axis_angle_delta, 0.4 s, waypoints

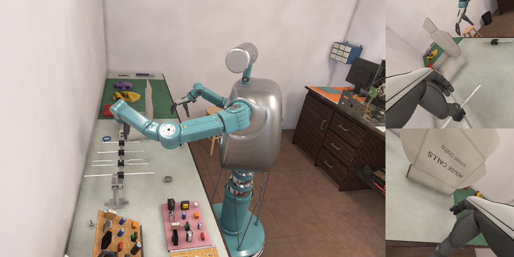R 492 -282 103, 0 0 -100, 100 0 0, 96, tips 15 -12 123, 21 106 124, 4 106 125. L 628 220 167, 2 1 -100, -36 93 0, 30, tips 15 -24 124, 21 -71 126, 4 -69 125. Base. Camera 21 1313 886, 20 -86 -47, -96 -27 9

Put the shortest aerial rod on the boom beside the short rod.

right position: 0.0 0.0 -0.1
left position: -7.1 -10.0 -2.1; rotation: 0.02 -0.14 -0.99 25.1; gripper: 3.8; thumb: 0.0 0.3 0.0; index: 0.0 -0.2 0.0; middle: 0.0 -0.4 0.0
base: 0.0 0.0 0.0
